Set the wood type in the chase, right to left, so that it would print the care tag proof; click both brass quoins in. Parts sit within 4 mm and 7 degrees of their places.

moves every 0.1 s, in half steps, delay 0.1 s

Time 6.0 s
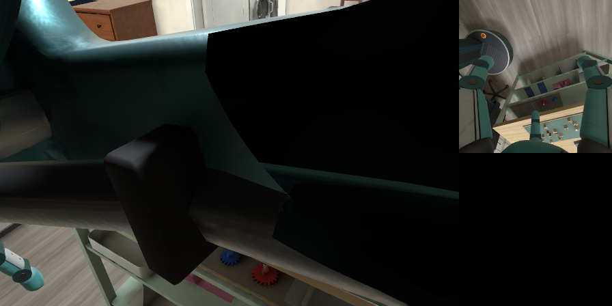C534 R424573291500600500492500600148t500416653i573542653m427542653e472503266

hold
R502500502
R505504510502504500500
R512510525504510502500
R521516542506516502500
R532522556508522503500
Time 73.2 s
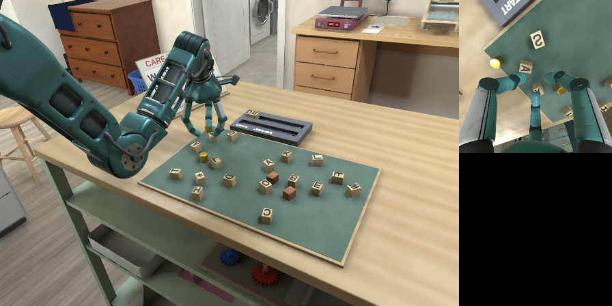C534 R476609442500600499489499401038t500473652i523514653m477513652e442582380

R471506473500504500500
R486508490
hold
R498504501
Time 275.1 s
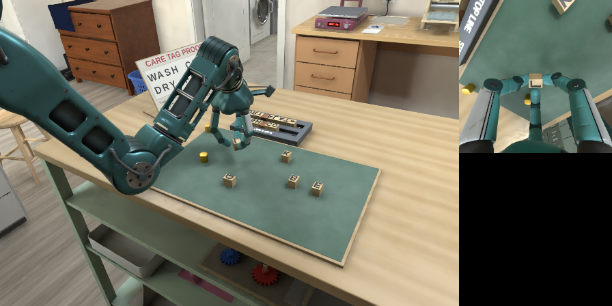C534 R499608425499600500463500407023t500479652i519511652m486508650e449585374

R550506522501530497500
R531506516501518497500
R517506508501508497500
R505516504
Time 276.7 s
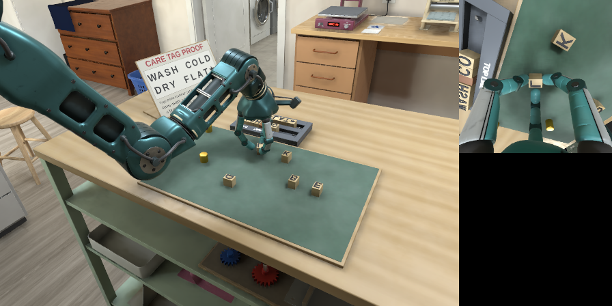C534 R511617431500600500442500419024t500478652i519511652m486508650e453582378

Rt500498499i502501499m498501500
Rt500498499i502501499m497502500
Rt500497500i503502500m497502500
Rm495503501
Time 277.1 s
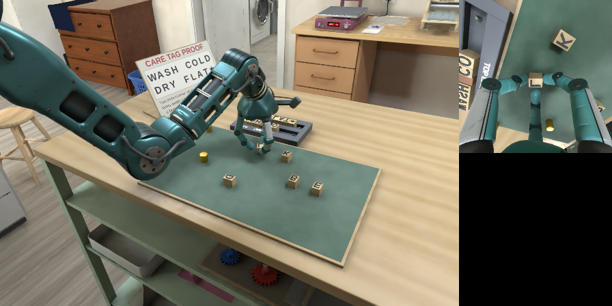C534 R511617431500600500442500419028t500476652i521512652m484509650e453582378

Rt500498501m495503502
R500494500m495503502
R500488500t500499500
R500478500t500499500
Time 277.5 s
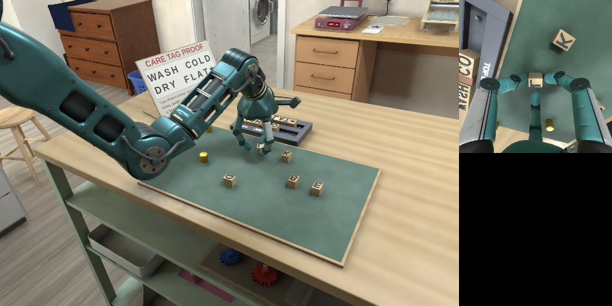C534 R511616431500600500442500419035t500474652i523513652m478512652e453582378

R500472500500498500500
R501474502497486499500
R504482502496472500500
R506488501492446503500
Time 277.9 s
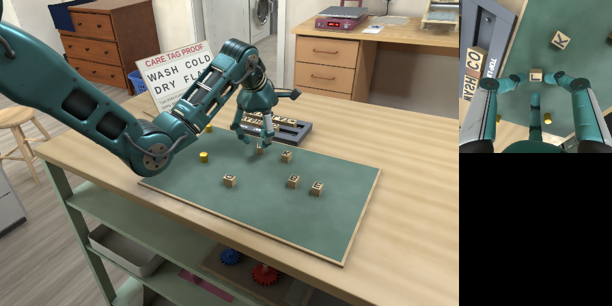C534 R512611431500600499445500416037t500473652i523513652m477513652e455581379

R508490497491420504500
R508494497495408503500
R506500498502408503500
R503504498508424505500
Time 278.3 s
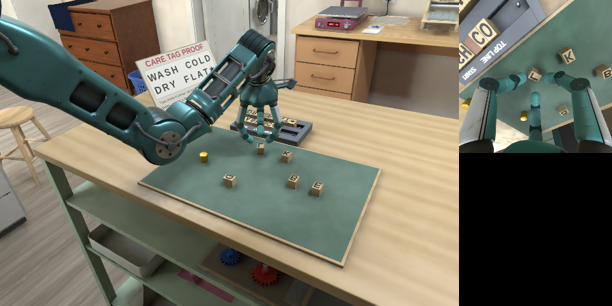C534 R513609431501600494495494400037t500473652i523513652m477513652e462576381

R502504499509444503500
R503504501507464500500
R502504499503482501500
R500504500501494502500
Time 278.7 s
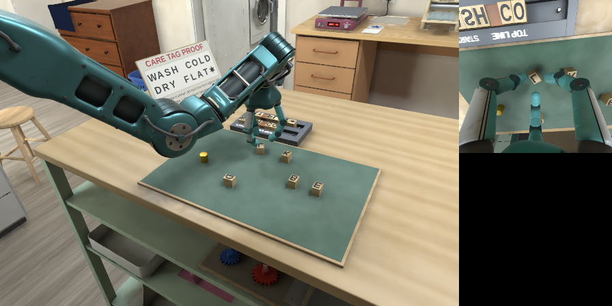C534 R513610431501600500539499408037t500473652i523513652m477513652e467572381

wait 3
R500500500
hold
hold
R503510498500502500500
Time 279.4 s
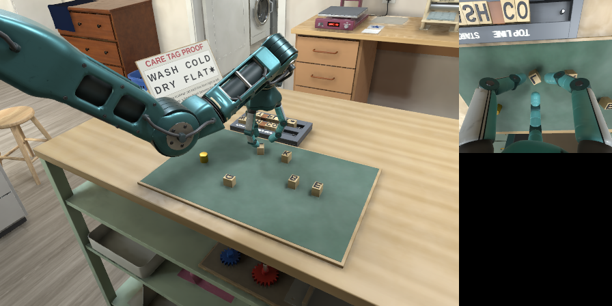C534 R513611431500600500541500409037t500473652i523513652m477513652e468572381

R506518498500504500500
R506522498500504500500
R502522499
R500518500
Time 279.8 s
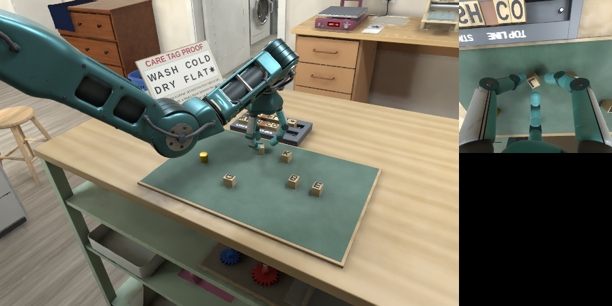C534 R514614431500600500540500408037t500473652i523513652m477513652e467572380

R500512500t500502500i499499500m502499500
R500506500t500508500i494496500m507496500
Rt500504500i498499500m502499500
Rt500504499i495497499m506497498
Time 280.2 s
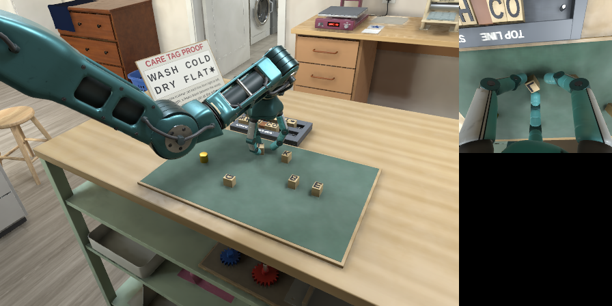C534 R515617431500600500539500408032t500476652i522512652m479512652e467573380

Rt500503498i495497498m506497497
Rt500504498
hold
R498490501m504498499
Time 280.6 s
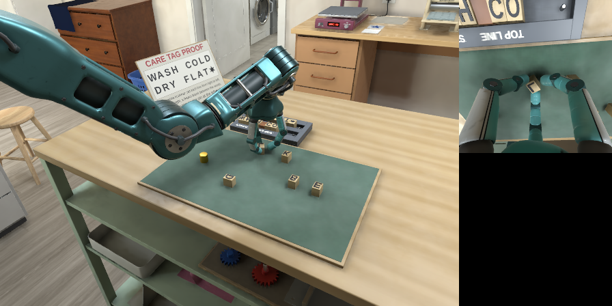C534 R515617431500600500539500408024t500478652i516509651m482511652e467573380

R500480500
R500468500
R501464502500502500500
R514470515500510500500
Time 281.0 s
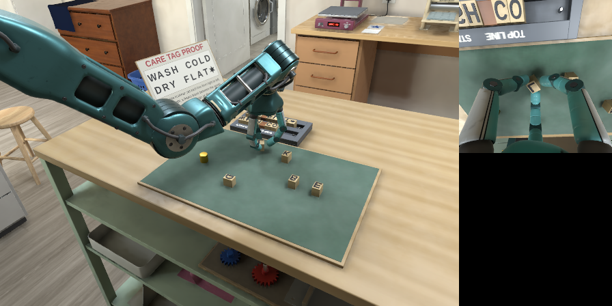C534 R514613431500600500539500408024t500479652i515509650m482511652e467572380

R530482535498518501500
R553492564499536503500
R567496583501550502500
R559500574500548500500
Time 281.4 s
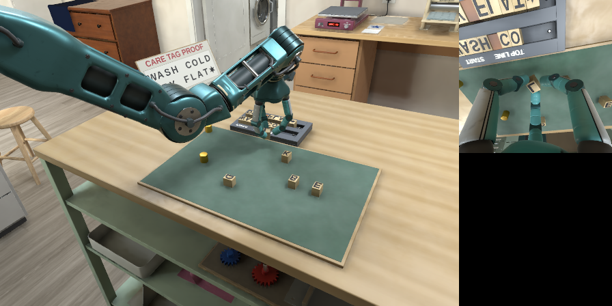C534 R521608438499600500525500403023t500479652i515509650m482511652e472565386

R542502554501536497500
R525504531501522494500
R512504516501512494500
R506504506
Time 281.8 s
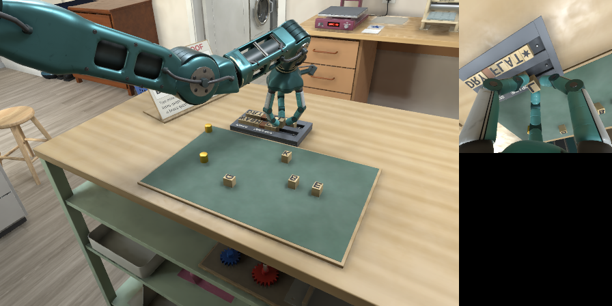C534 R531609451499600499498499400023t500479652i515509650m482511652e478553394

R502504503
hold
R500502500
hold
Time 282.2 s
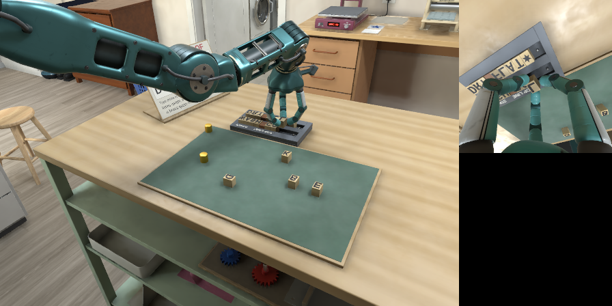C534 R531610452500600500496500400023t500479652i515509650m482511652e478552394

hold
R502502499500502500500
R502504499500504500500
R502506499500504500500
R502510499
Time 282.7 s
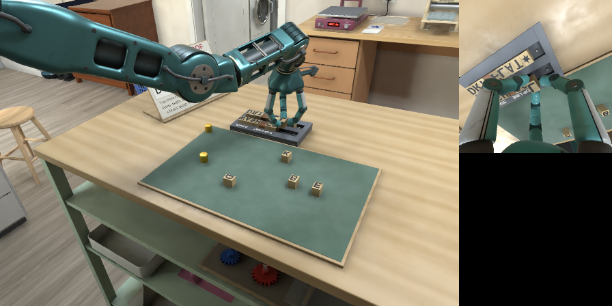C534 R532610451501600500494500400023t500479652i515509650m482511652e478553394

R500510500
R500510500
R500510500t500503499m505497498
R500512500
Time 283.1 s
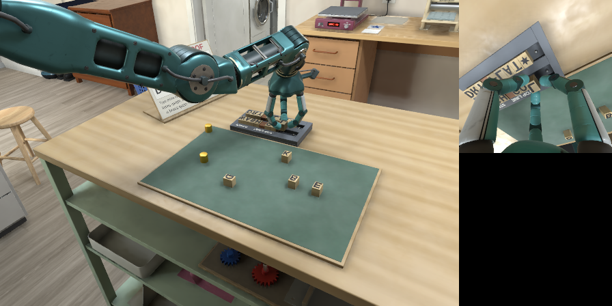C534 R532612451500600500493500400023t500479652i515509650m482511652e478553394

R500510500
R500510500
R498510501
R495504503
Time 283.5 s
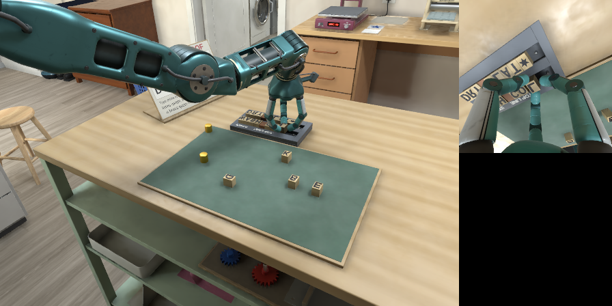C534 R532615451500600500493500400023t500478652i515509650m482510652e478552394

R492502505
hold
hold
hold
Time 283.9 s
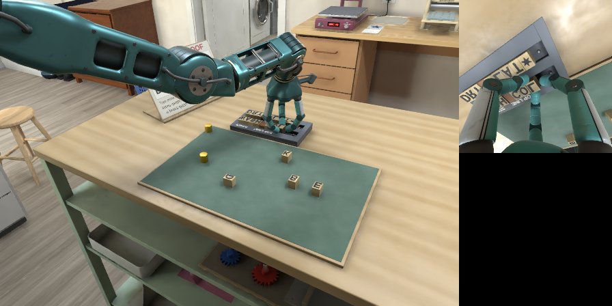C534 R531615452500600500493500400023t500478652i515509650m482510652e477553394

Rt500502500m503498499
Rt500501500m501499500
R500498500t500499500i501500500m499500500
R500496500t500499500i502501500m499501500
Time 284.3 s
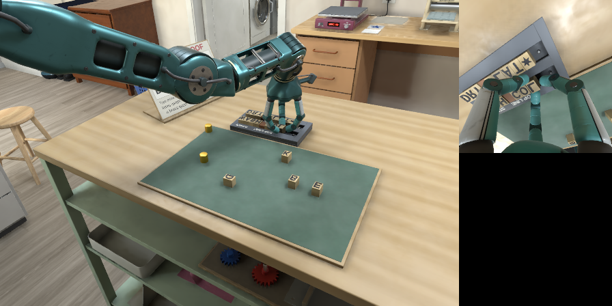C534 R531615452500600500493500400024t500478652i515509650m482511652e477553394

R500496500t500501499i501500500m501500499
Rt500500499m500500499
Rt500497500i502501500m498501500
Rt500496500m497502500
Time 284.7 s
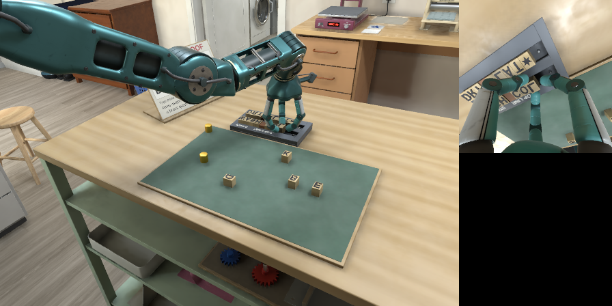C534 R531615452500600500493500400026t500477652i516509650m481511652e477553394

Ri503502500
Rt500499500i504502501
R500498500i504502502
R500492500i503502502
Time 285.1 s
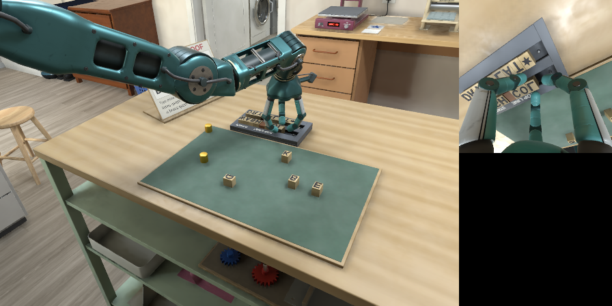C534 R531615452500600500493500400033t500474652i519511650m478513652e477553394

R500486500i502501501
R500478500
R496474498500498500500t500499500i502501500m499501500
R488478489502488499500
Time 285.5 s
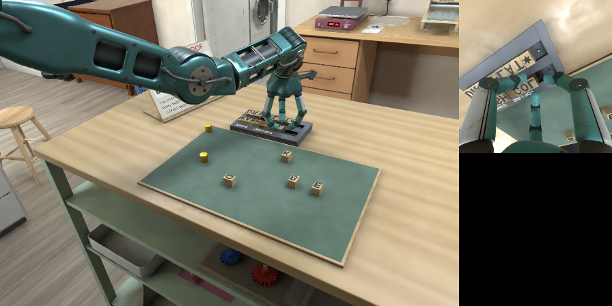C534 R531612452501600500493500400035t500474652i522513652m478513652e477553394

R481486481502472492500
R479492475497446473500
R480494472492424458500
R478496469486410449500
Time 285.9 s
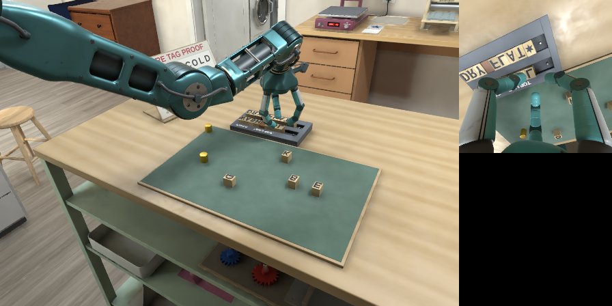C534 R528608448510599501516500401038t500473652i523514652m477514652e473561391

R477498467484404441500
R476498466483404440500
R475494464480406439500
R473492462477408439500
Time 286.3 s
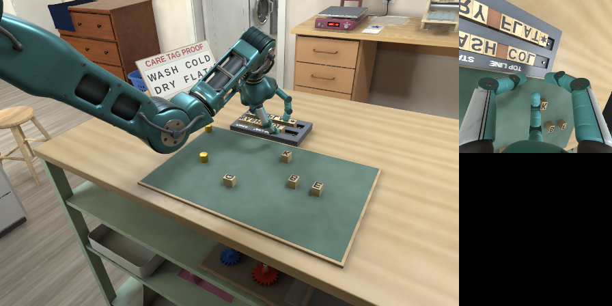C534 R524607442547587512569471434038t500473652i523514652m476514652e461575384

R472492461474410438500
R474490460472410437500
R474488460468412440500
R472492461460412442500
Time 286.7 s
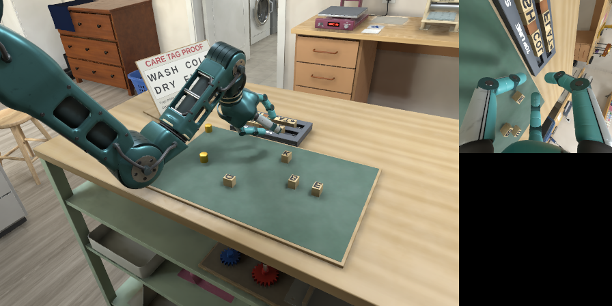C534 R519604434566564539571430495038t500473652i523514652m476514652e448586374

R472496461454414447500
R470502460449414454500
R469508458444414460500
R467514457439414468500
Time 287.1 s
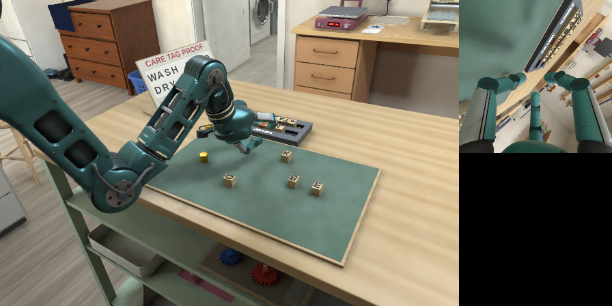C534 R512602426556556561523418553038t500473652i523514652m476514652e439591366

R469514458436418475500
R471512462438418481500
R472508463438418485500
R472508463440418488500
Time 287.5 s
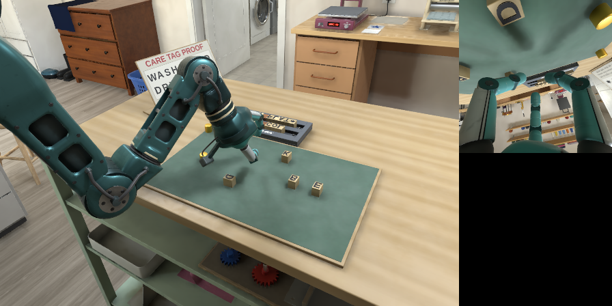C534 R505606416529575559464452580038t500473652i523514652m476514652e438591364

R471506466441418490500
R471504466444418491500
R472506463446420494500
R470508460448424497500
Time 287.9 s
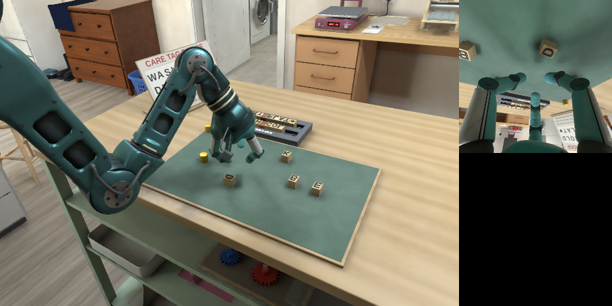C534 R498607408508595532418488556038t500473652i523514652m476514652e439591366

R473508462456434498500
R481508474468448499500
R488506484483464499500
R495506492496480500500
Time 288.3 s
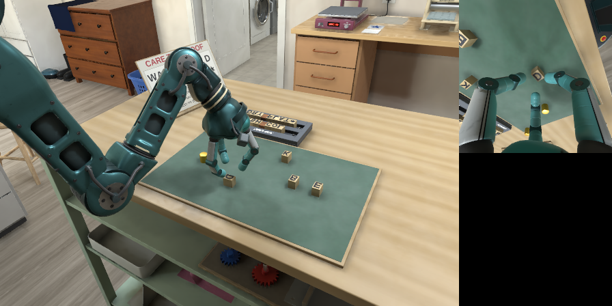C534 R492609400501600502401501512038t500473652i523514652m476514652e436592365

R498506497501492502500
R499506498
R500504500
hold
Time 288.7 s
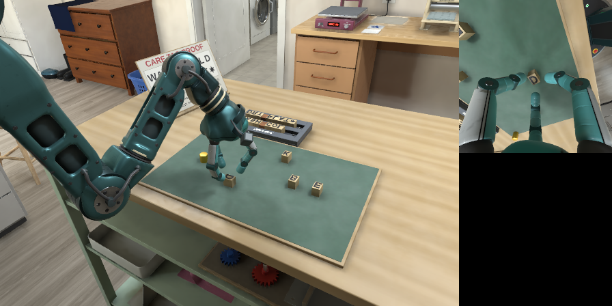C534 R492610398500600499400500502038t500473652i523514652m476514652e434592364

hold
hold
R499510498
R499518498
R497522499
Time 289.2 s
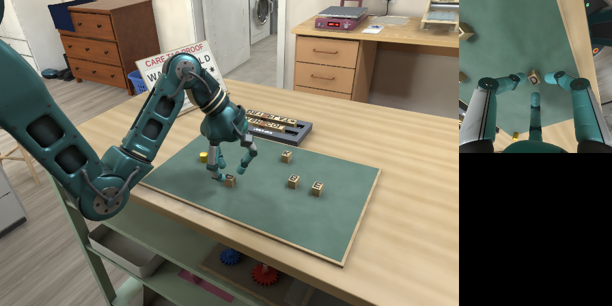C534 R492611398500600500400500502038t500473652i523514652m476514652e434592363

R497522499
R500518500
R500512500t500501500i498499500m502499500
R500506500t500507500i493496500m506496500
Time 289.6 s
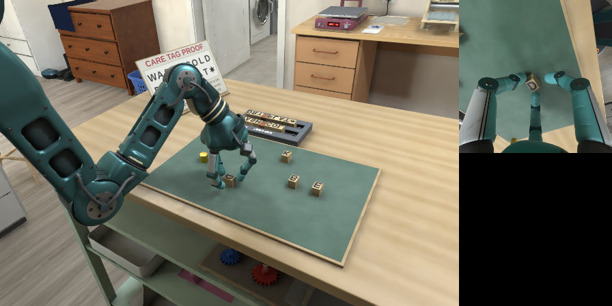C534 R491616398500600500400500502038t500473652i523514652m476514652e432593361

Rt500511500i491495500m509495500
Rt500501500i497499499m502499499
Rt500502499i496498498m505497498
Rt500502498m505497497
